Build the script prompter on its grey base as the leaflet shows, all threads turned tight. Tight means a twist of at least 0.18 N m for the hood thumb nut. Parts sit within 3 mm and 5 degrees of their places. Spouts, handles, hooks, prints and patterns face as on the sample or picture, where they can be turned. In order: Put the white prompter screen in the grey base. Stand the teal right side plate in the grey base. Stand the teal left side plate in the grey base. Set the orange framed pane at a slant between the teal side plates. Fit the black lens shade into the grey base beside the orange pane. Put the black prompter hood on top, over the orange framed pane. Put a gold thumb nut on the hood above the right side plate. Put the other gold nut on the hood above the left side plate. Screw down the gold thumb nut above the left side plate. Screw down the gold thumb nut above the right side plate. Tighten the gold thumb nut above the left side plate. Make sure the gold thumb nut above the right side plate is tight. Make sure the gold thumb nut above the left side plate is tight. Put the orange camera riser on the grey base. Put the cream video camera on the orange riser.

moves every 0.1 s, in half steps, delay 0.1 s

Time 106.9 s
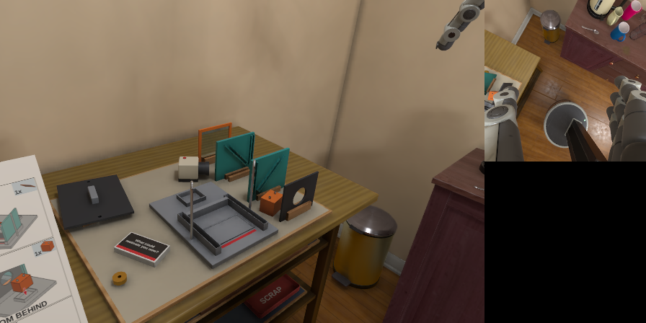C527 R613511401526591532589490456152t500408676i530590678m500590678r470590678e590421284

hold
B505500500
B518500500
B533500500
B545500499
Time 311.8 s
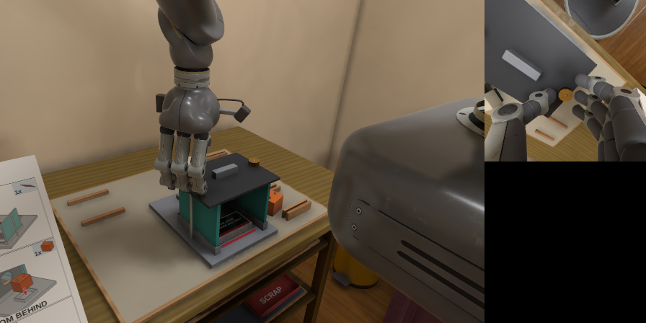C527 R480581393500600500482500402030t500472676i530525678m500526678r470525678e477453314

R500494500497420500500
R500498500496400499500
R499500502498390499500
R498500499498388499500
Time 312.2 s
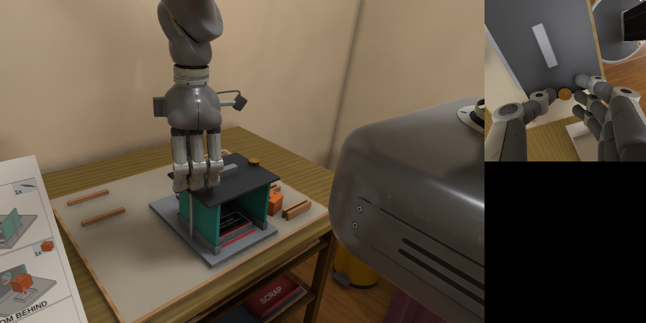C527 R480581393501600499552498414030t500473676i530525678m500525678r470525678e481445321

R497498498497388498500e533460543
R498498499497388498500
R500500500500388497500
R500500497500388497500
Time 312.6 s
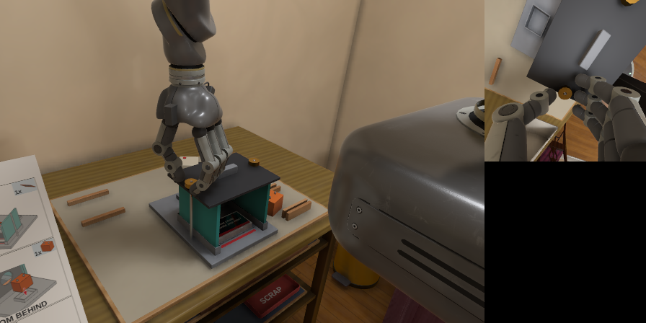C527 R480581393504600500599496484030t500473676i530525678m500525678r470525678e488437329

R498500496500388497500
R501500498501388498500
R503502500502388497500
R501502498502388497500
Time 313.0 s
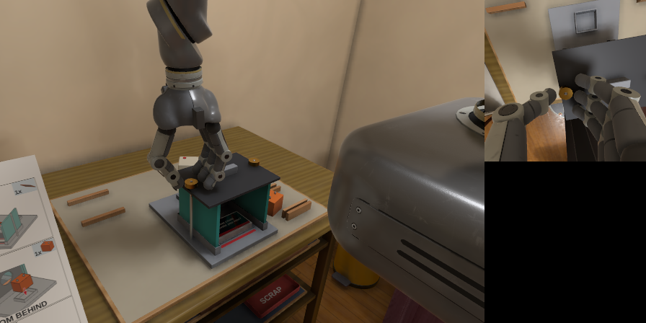C527 R480581392505600505576493565029t500473676i530525678m500525678r470525678e495431336

R500504497501398498500
R503508500501416498500
R502506501503446500500
R500502500502478501500
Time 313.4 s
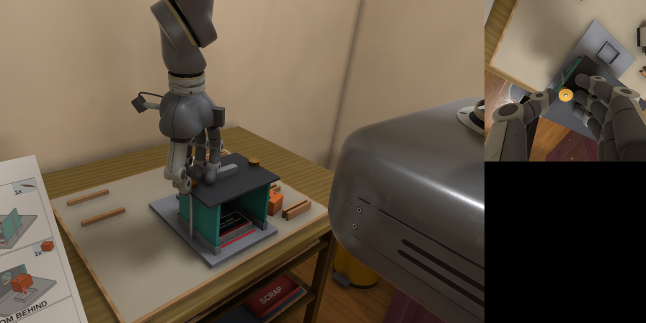C527 R480582392502600509522491597029t500473676i530525678m500525678r470525678e501428342

hold
hold
Rt500501500m500499500r500499500
Rt500505500i500496500m500494500r500495500
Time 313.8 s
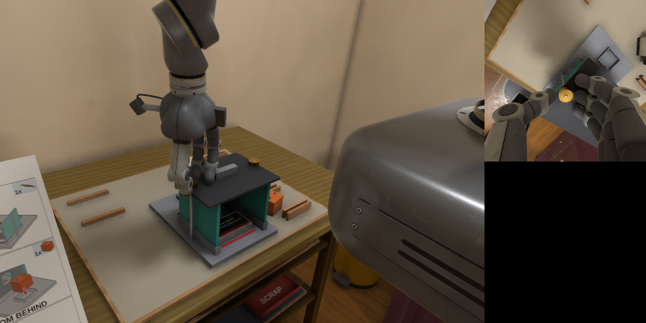C527 R480582392501600509520491598029t500473676i530525678m500525678r470525678e501427342

R500500500498502499500
R500500500498506499500t500505500i500496500m500494500r500495500
R500502500500510500500t500505500i500495500m500500499r500495500
R501502498500512500500t500499500r500495500
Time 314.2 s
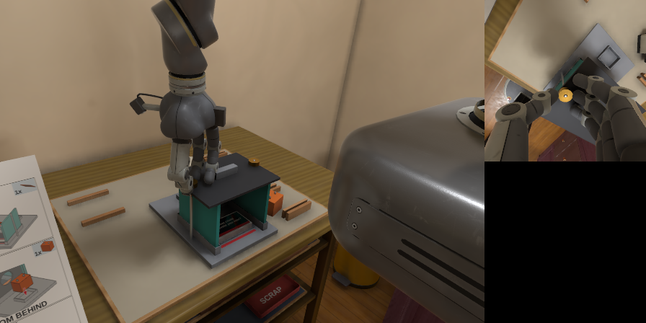C527 R480582392502600508523491597022t500477676i530521678m500522679r470519678e501428342

R500500500500516500500t500499500i500495500r500495500
R500500500500518500500i500495500r500495500
R500500500500518500500i500495500r500495500
R500500500501516498500i500495500r500494500
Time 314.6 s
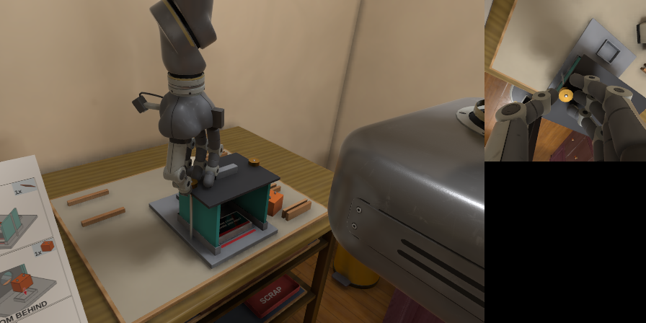C527 R480582392503600508537491593024t500476676i530514678m500524678r470513678e499428340

R498502499503516500500i500495500r500494500
R497502498503518500500i500495500
R498502496504518498500t500502500i500501500r500499500
R496504495504516498500t500512496i500496498m500494499r500495498
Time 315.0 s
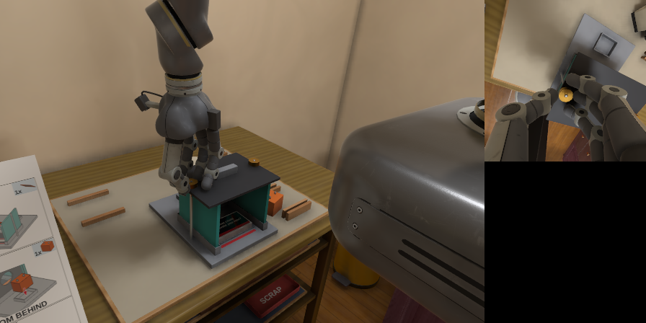C527 R480582392505599509547489588024t500476676i530509678m500523678r470508678e497429338

R496504495503516500500t500522491i500491496m500488497r500490495
R498504496501518498500t500528487i500486494m500484495r500486493
R498502499501518498500t500523488i500490495m500482493
R498502499504518498500t500522489i500493497m500478492r500493497
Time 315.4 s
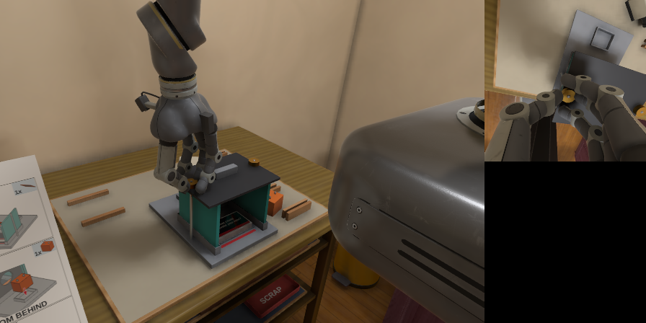C527 R479583391508599510558487581017t500485674i530499673m500526679r470497673e494431333

R500502500504518498500t500520490m500475492
R500502500500514500500t500519491r500498500
R502502501500512500500
R502502501500508500500m500473491
